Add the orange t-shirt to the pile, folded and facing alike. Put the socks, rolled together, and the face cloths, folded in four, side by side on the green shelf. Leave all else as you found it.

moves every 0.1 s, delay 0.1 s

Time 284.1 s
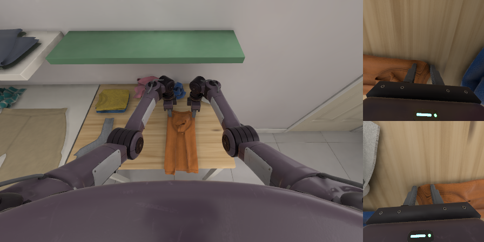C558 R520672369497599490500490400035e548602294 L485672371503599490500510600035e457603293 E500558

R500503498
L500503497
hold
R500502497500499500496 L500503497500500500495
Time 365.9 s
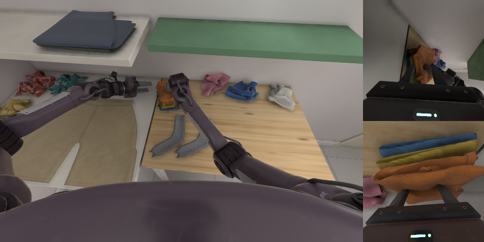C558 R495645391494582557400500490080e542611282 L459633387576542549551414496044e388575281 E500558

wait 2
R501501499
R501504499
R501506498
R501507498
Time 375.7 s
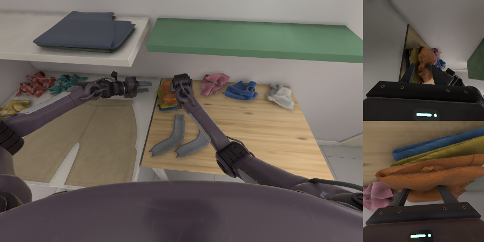C558 R502646393500582557400500499079e544612283 L459632388576542550551414495044e388575283 E500558

R489515498497495497500
R490515497497495497500
R492515497
R494515496497497498500
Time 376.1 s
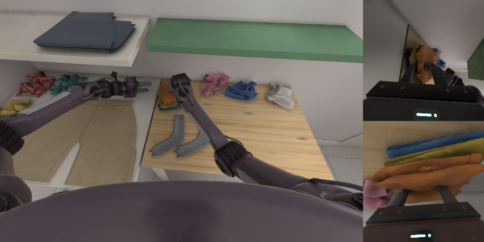C558 R498646393496582557400501493078e542611283 L458633388576542550551414496044e388575283 E500558

R496515496
hold
hold
hold
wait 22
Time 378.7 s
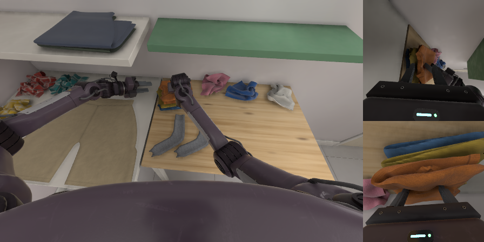C558 R497646393495582557400500492079e542611283 L459633388576542550551414496044e388575283 E500558

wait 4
R497513496
R496512496
R495511497
R494510496
R494510496
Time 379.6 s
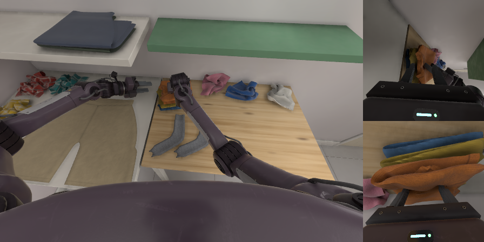C558 R497646393495582557400500491079e542611283 L459633388576542550551414496044e388575282 E500558

R494510496
R494510496
R494510497
R496509497
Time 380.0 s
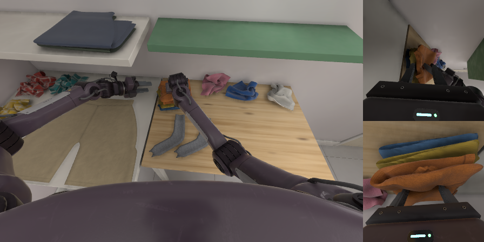C558 R495646392495582556400501491079e541610283 L459633388576542550551414496044e388575282 E500558

R498508497
R498505498
R498500497
R499493496
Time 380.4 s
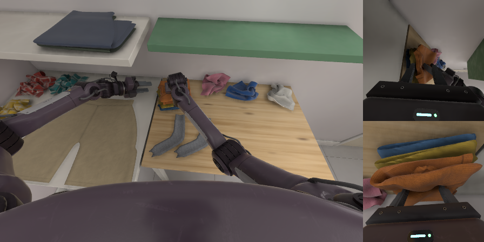C558 R494646392496583556400501491079e541610284 L459633387576542549551414496044e388575282 E500558

R500484494
R501478491
R503479489
R503488492
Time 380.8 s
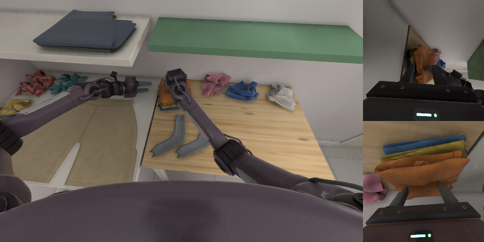C558 R494639389496583555401502490080e543610283 L459633387576542549550414496044e389575281 E500558

R502496497
hold
R500499500
R501498499500500500480
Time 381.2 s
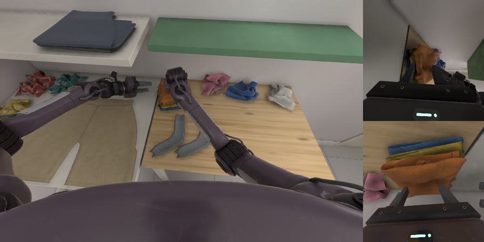C558 R495637388497583555400502490080e544611283 L459633387576542549550414496044e388575281 E500558

R503498498500500499500 L501499499499498498500
R504497498 L500500499498495497500
R505496498500501499500 L499501499497494496500
R506496497 L498501500496493495500
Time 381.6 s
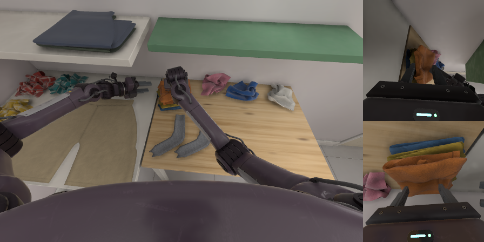C558 R495636388497584555401503490070e544610283 L459633387575541552548412500044e388576280 E500558

R507497496501500499500 L499501500496492494500
R507496496501500498500 L499501500496492494500
R507495497500501498500 L498501500495492494500
R508495497500501498500 L498501501495491494500
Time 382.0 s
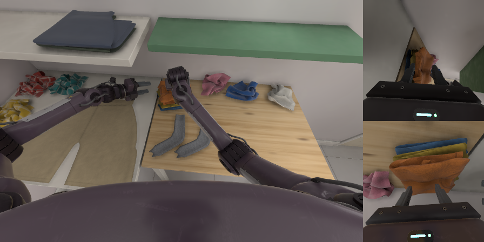C558 R498635387500583556401506491060e547611284 L458633388572538558539409511044e387578278 E500558

R508496497 L498501500495490493500
R509495497500500498500 L498501500495490493500
R510495496500501498500 L498501500495489493500
R510496496500501498500 L499501500494489492500
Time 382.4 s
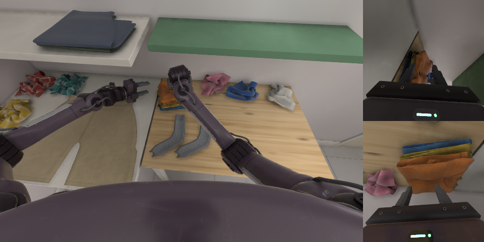C558 R501633385503583555401509492060e549611284 L456634388567536566527407524044e387581275 E500558

R510497496500501498500 L498501501494489491500
R510497496501501498490 L498502501494489492500
R511498497501500498500 L498502501494488492500
R512499496500498498500 L498502500494487491500
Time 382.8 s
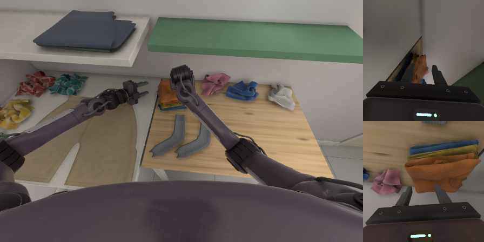C558 R505632384506583556401512493060e553611285 L455636389559534573509407536044e387583272 E500558

R513499496499498499500 L497501500494487491500
R512499496499498499500 L497501501493487491500
R512499496500498498500 L497501501493487490500
R513499496500498498500 L497503500493487490500
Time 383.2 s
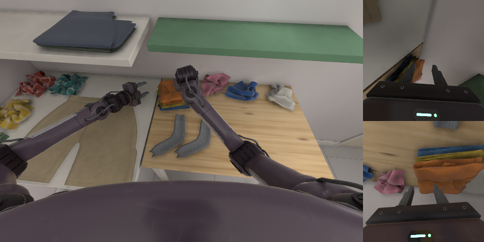C558 R510632383506583555401514490050e556612283 L453637390549535580488412545044e387586270 E500558

R513499496499497499500 L497502501493487491500
R513499496499497499500 L498501501493487491500
R514499496500498498500 L498501501493487490500
R515499496500498498500 L498502501493486490500
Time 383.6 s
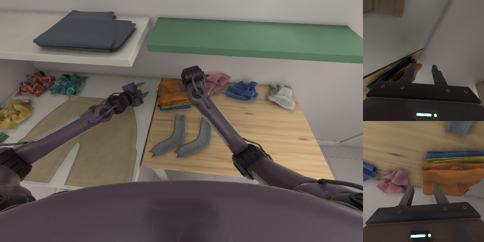C558 R516632382506583555402516486050e559614281 L452638391537537585466420550044e388589269 E500558

R514499496499498499500 L497502501493486491500
R514499496499498499500 L497502500493487491540e505504504
R514499496500498499500 L497501501493487490540
R514500496500497498500 L497501501493487490540
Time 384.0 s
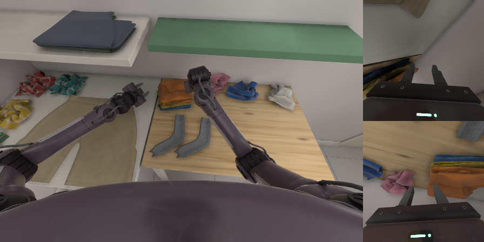C558 R522631380506584554403518483050e562616278 L450639391525542587444433549044e390592269 E500558

R515499496500497498500 L497502501492487490540
R515499496 L497501501493486491540
R515500496499498499500 L497502501493487491540
R514499496499497498500 L498502500493487491529
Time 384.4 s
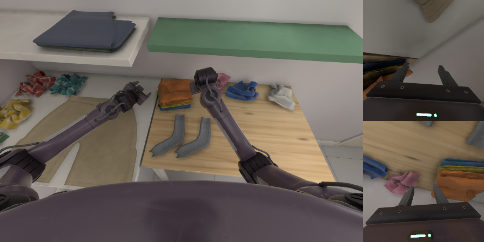C558 R528632379506584554404520479050e564617275 L448640392514549586426448542085e392594270 E500558

R514499496 L497502501493487491500
R514499496500498499500 L498502500493488491500
R514499497500498499500 L497501501494488491500
R514500497500498499500 L498501501494488492500
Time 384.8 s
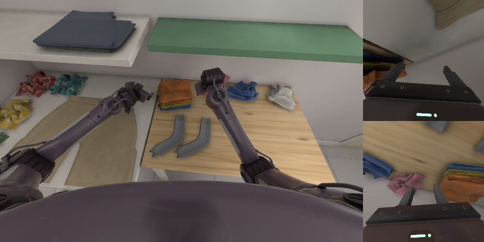C558 R533632378506584554406522475050e565619272 L447642393505557582412464531107e396598272 E500558

R514499497500498498500 L497501501494489492500
R513499496499498498500 L497501500494489492500
R513499496 L498501500494489492500
R512499497500498499500 L498501501494490493500
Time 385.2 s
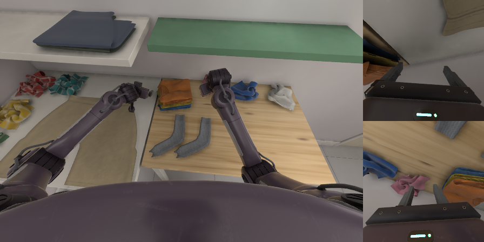C558 R539631377506584553407524472050e566620270 L445643394499564577404478517107e400601273 E500558

R512500497 L498501500495491493500
R512500497500499499500 L498501500495491493500
R511499497500498499500 L498501500495491494500e512503509
R510499498 L498500501496492495500
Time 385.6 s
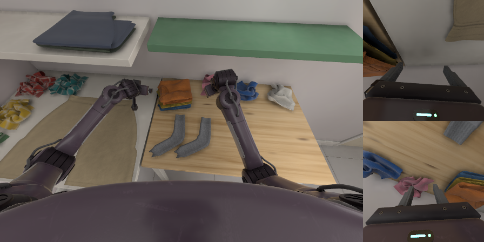C558 R544631376506584553408526470050e566621267 L444644394496570571401489505107e406604275 E500558

R509500498500499499500 L498500500496493495500
R509500497499499499500 L499500500496493495500
R509499497 L499500500497493496500
R507499498500499499500 L500500500497495496500
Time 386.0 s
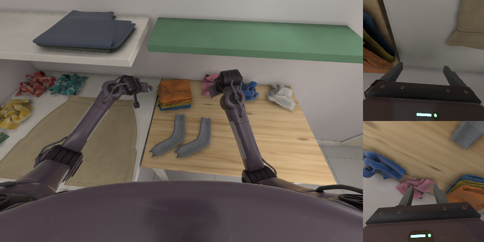C558 R548632375506585553409526468050e566622266 L444644395494575566400497494107e410606278 E500558

L499500499498497498500
L500499499
hold
hold
hold
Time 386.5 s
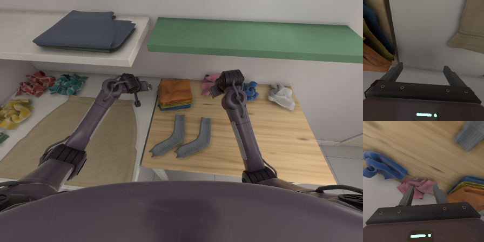C558 R549632375506585553410527467050e566622265 L443644395493577564401499490107e412606279 E500558

R501499499
L502501501
L504505504
L506509508500500499500
L507512511
L508513512
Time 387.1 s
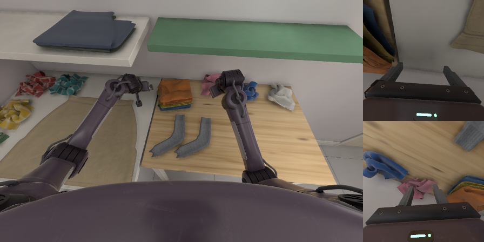C558 R549631375506585553410527467050e566622265 L444647397493577564401500490107e414606280 E500558

L508514512
L508512510
L506510508
L504510505
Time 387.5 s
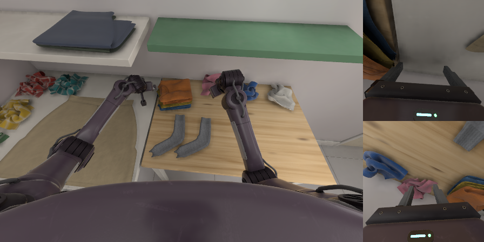C558 R549631375506585553409527467050e566622265 L448652403494577564401501490107e418605285 E500558

hold
hold
hold
hold
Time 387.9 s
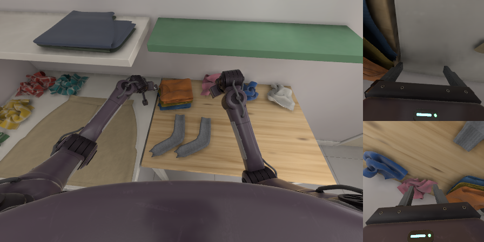C558 R549631375506585553409527467050e566622266 L449654405495576564401502490107e420604287 E500558

hold
L501506498500500503500
L502508498499500504500
L503510498
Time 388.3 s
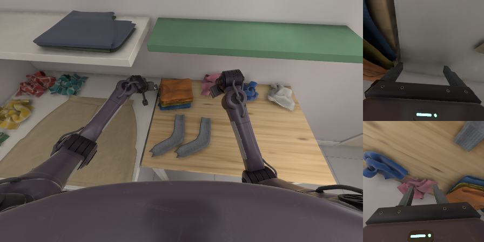C558 R549631375506585553409527467050e566622266 L449654405495576565401502490107e420604287 E500558

L506510498
L501500500500500500500
hold
hold
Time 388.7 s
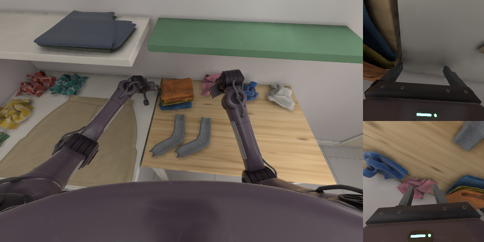C558 R549632375506585553409527467050e566622266 L450654406496576564400503490108e420604287 E500558

hold
hold
hold
hold
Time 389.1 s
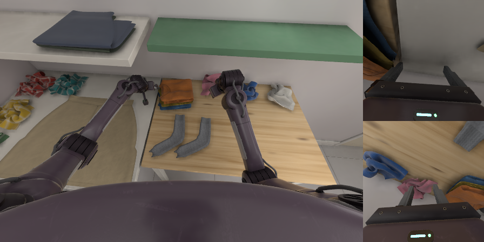C558 R549631375506585553409527467050e566622266 L449654406495576565401502490107e420604287 E500558

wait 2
L500501498499500502500
L501501498499501503500
L503500498500501504500
L504500497500501504500
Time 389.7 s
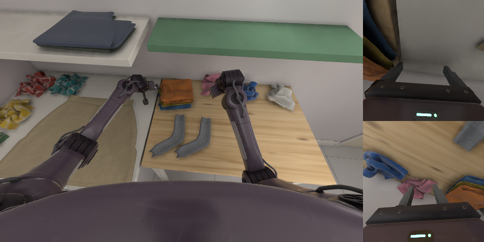C558 R549631375506585553410527467050e566622266 L450653406494576564400501490107e420604287 E500558

L505501497499502505500
L506501497499502505500
L506502497499501505500
L506503497499501505500
